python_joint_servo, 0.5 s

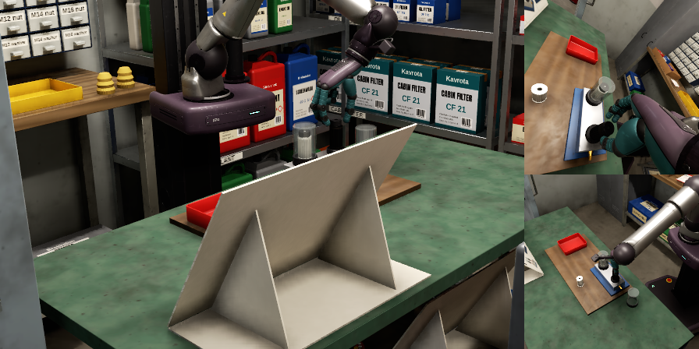R joints -33 39 -20 77 -19 87 127, 541 76 140, 0 0 -100, -29 -96 0, 34, tips 15 22 125, 24 71 126, 7 71 125, -10 40 66, -22 39 59. Torso joints 640. Base. Camera 1926 -962 629, -81 49 -34, 53 85 -3
arm.servo_j([-0.580, 0.673, -0.344, 1.349, -0.325, 1.512, 2.211])
arm.gripper.move(0.034)
arm.move_thumb(0.015, 0.022, 0.125)
arm.move_index(0.024, 0.071, 0.126)
arm.move_middle(0.007, 0.071, 0.125)
arm.move_ring(-0.010, 0.040, 0.066)
arm.move_little(-0.022, 0.039, 0.059)
torso.move(0.640)
base.move(0.000, 0.000, 0.000)

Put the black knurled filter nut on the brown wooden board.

arm.servo_j([-0.577, 0.681, -0.345, 1.336, -0.313, 1.530, 2.224])
arm.gripper.move(0.019)
arm.move_thumb(0.015, 0.031, 0.124)
arm.move_index(0.024, 0.061, 0.125)
arm.move_middle(0.006, 0.064, 0.125)
arm.move_ring(-0.010, 0.039, 0.066)
arm.move_little(-0.021, 0.039, 0.059)
